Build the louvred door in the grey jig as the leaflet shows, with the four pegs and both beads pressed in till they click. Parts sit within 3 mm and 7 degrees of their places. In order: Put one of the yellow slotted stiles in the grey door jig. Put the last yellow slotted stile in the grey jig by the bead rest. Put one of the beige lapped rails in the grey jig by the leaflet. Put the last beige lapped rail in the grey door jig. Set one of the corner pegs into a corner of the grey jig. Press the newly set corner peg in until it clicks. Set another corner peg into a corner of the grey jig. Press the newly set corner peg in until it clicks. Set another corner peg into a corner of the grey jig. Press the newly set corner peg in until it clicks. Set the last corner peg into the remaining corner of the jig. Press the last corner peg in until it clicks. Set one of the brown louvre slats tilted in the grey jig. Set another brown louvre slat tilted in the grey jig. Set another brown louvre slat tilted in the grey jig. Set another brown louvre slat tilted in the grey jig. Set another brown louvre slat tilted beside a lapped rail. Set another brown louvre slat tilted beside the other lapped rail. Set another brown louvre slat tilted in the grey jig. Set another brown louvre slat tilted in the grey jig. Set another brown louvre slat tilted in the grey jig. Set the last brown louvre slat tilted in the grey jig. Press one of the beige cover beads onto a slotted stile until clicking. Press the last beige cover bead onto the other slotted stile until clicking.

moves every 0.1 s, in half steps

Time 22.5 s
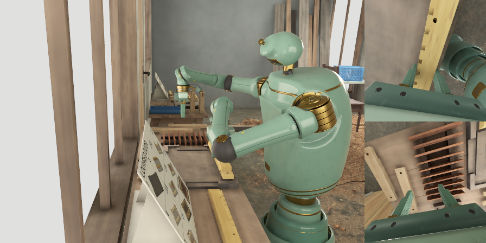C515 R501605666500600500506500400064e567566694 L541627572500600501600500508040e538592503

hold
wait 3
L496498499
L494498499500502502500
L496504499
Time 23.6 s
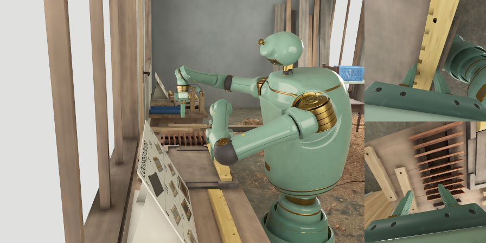C515 R501605666500600500506500400064e567566694 L540631572500600500600500507040e539595503

L502512500
L502508500
hold
hold
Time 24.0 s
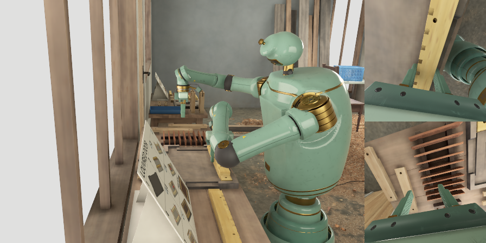C515 R501605666500600500506500400064e567566694 L540632572500600501600500507040e540596503

L500502498498500500516
hold
hold
hold
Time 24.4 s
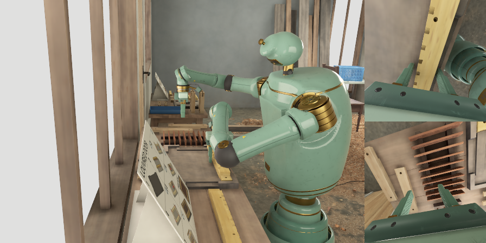C515 R501605666500600500506500400064e567566694 L540633572500600500600500507056e540596503

L502496500
L502482500
L500466498500498500500
L499454484500486500500
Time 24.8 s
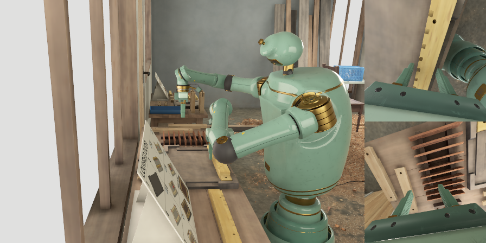C515 R501605666500600500506500400064e567566694 L540628572500600500600500509056e538593503

L499448463500470500497
L499460443500454500500
L497478430500442500500e499466429
L497492422500436500500e509478420
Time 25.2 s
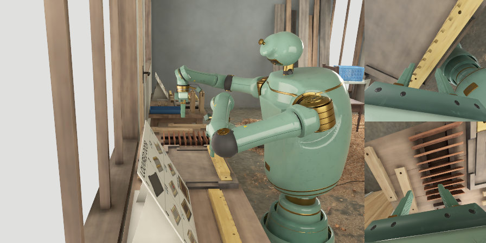C515 R501605666500600500506500400064e567566694 L539621559499600501590501543053e536583491

L497498420500434498500e514478417
L497500418498432498500e520476416
L497500418498432498500e528478418
L497500418498432500500e534478419
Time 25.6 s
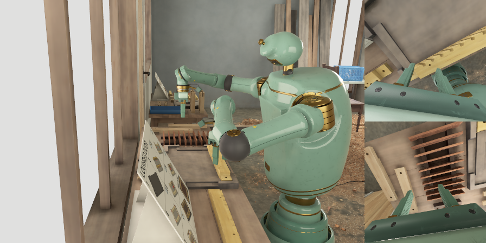C515 R501605666500600500506500400064e567566694 L538621542500600501558500581053e540578473

L497500418498432500500e538478420
L497500418498432500500e543480423
L497500420500434500500
L497498420500434500500
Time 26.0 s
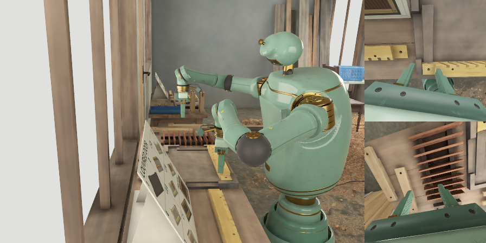C515 R501605666500600500506500400064e567566694 L538621525499600501512499599053e549574456

L495498420498432498500
L497500420498432498500
L497500420498434500500
L497500420498434500500
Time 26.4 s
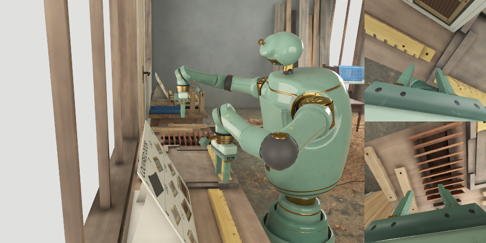C515 R501605666500600500506500400064e567566694 L536621508500600500462500593053e562570443

L497500420500434500500
L497500422500434500500
L497500422498434500500
L495498422498434500500
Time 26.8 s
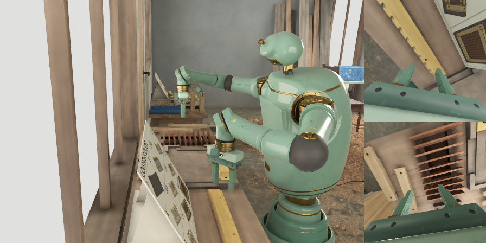C515 R501605666500600500506500400064e567566694 L536621491500600500422500563053e577567433

L495498422498434500500
L497500420498434500500
L497502422498434500500
L496508424500436500500
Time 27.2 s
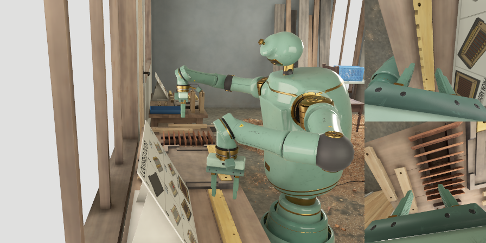C515 R501605666500600500506500400064e567566694 L534621474500600500402500518053e589565429

L497516432500442502500
L498524455498460502500
L500528478498482500500
L502520492500494500500
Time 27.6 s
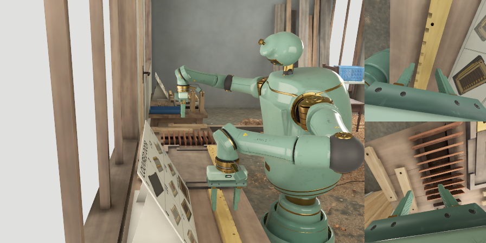C515 R501605666500600500506500400064e567566694 L534627465500600500400500493053e594565427

hold
hold
hold
hold
L500508500
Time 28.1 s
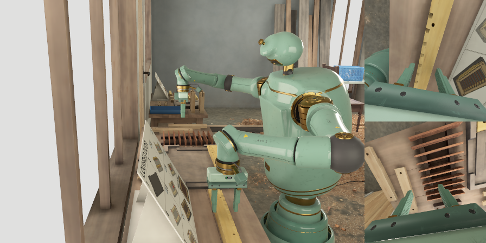C515 R501605666500600500506500400064e567566694 L534627465500600500400500493053e595565427

L500516502
L502526502
L502530500
L502528500
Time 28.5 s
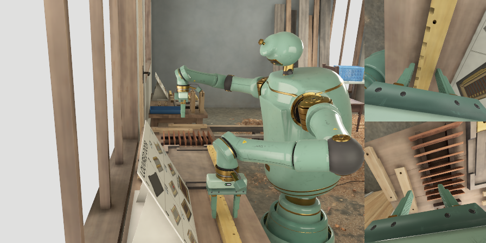C515 R501605666500600500506500400064e567566694 L534633465500600500400500493053e594566428

L500520500
L500510500
hold
hold
L502500500500500500460
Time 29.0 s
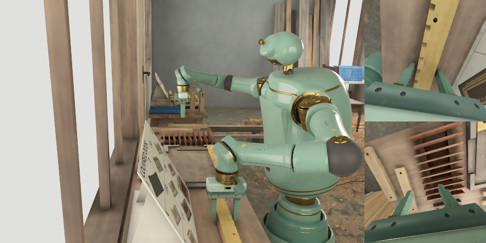C515 R501605666500600500506500400064e567566694 L534635465500600500400500493053e594567428

L502500500500500500460
L500498500500500500460
L500498500500500500490
L500498500500500500490
L502498500500500500490
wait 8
L500496500
hold
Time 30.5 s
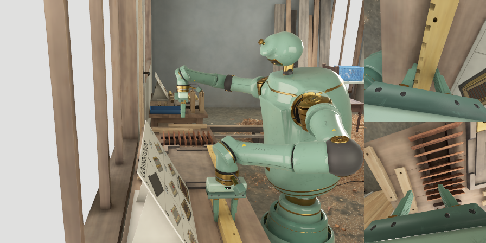C515 R501605666500600500506500400064e567566694 L534635465500600500400500493040e594567428

hold
hold
L502482500
L499464504
L492452529
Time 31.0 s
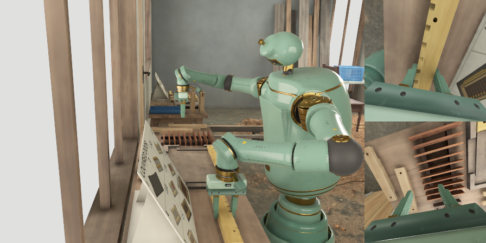C515 R501605666500600500506500400064e567566694 L534631466500600500400500493040e594566428

L485450558
L476462583
L471478598
L470488604
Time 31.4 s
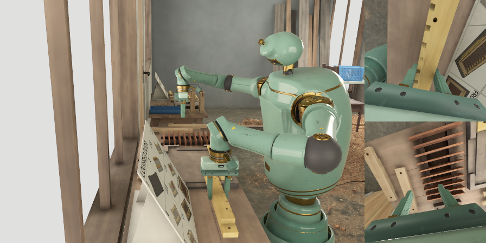C515 R501605666500600501506501400064e567566694 L529624482500600500400500493040e580567432

L471490607e403500549
L471492607
L472492605
L469492606
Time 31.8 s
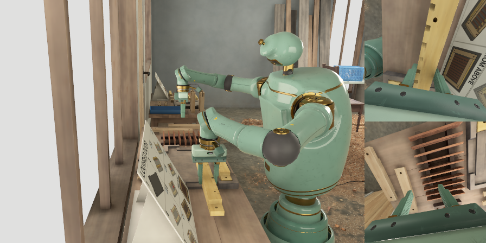C515 R501605666500600501506501400064e567566694 L523623505500600500400500493040e560567444

L470490606
L471490607
L472490605500500502500
L472492605
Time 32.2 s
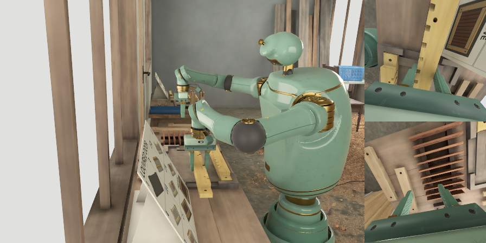C515 R501605666500600501506501400064e567566694 L516621527501600499400500493040e544566462

L470492606
L470492606
L470492606
L470492604
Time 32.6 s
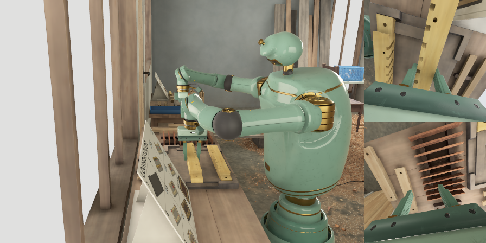C515 R501605666500600501506501400064e567566694 L510620550501600499400501493040e534564483

L467494600
L460504582
L454514558
L454522528
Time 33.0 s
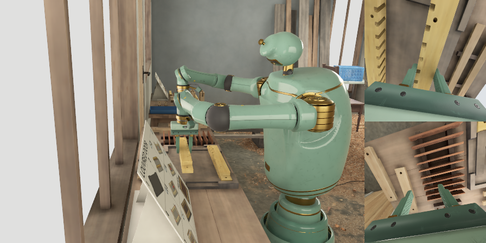C515 R501605666500600500506500400064e567566694 L502621568501600499400501493040e531565503

L456526506
L460524496
L468518496
L483510495
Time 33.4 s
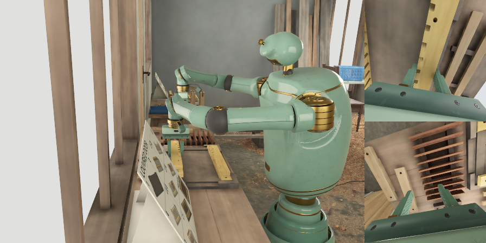C515 R501605666500600500506500400064e567566694 L494626569501600499400500493040e532569509

hold
L499500496
hold
hold
